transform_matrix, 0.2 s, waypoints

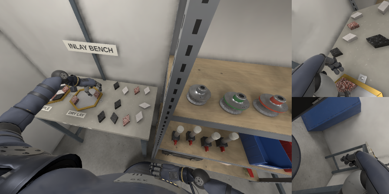R 189 -60 708, 34 34 -88, -38 90 20, 96, tips 15 -12 123, 21 106 124, 4 106 125, -13 107 122, -28 104 102. L 525 456 884, 2 -1 -100, -80 60 -2, 49, tips 15 -15 125, 24 -79 126, 6 -79 126, -10 -41 64, -22 -40 57. Base. Camera 125 15 1441, 61 12 -79, 20 -98 0
right matrix: -0.862 -0.380 0.336 0.189 -0.265 0.902 0.340 -0.060 -0.432 0.204 -0.879 0.708; gripper: 0.096; thumb: 0.015 -0.012 0.123; index: 0.021 0.106 0.124; middle: 0.004 0.106 0.125; ring: -0.013 0.107 0.122; little: -0.028 0.104 0.102
left matrix: -0.600 -0.800 0.022 0.525 -0.800 0.600 -0.008 0.456 -0.007 -0.022 -1.000 0.884; gripper: 0.049; thumb: 0.015 -0.015 0.125; index: 0.024 -0.079 0.126; middle: 0.006 -0.079 0.126; ring: -0.010 -0.041 0.064; little: -0.022 -0.040 0.057
base: 0.000 0.000 0.000

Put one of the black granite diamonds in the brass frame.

right matrix: -0.862 -0.380 0.336 0.189 -0.265 0.902 0.340 -0.060 -0.432 0.203 -0.878 0.708
left matrix: -0.654 -0.756 0.021 0.486 -0.756 0.654 -0.009 0.430 -0.006 -0.022 -1.000 0.891; ring: -0.010 -0.041 0.066; little: -0.022 -0.040 0.059
